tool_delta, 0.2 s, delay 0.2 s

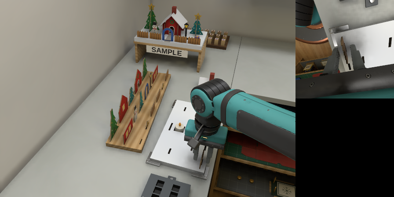R 155 636 549, 0 100 0, -94 0 34, 26. Camera 1497, -1 60 80, 100 1 0

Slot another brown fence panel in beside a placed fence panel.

R500499485500500500500
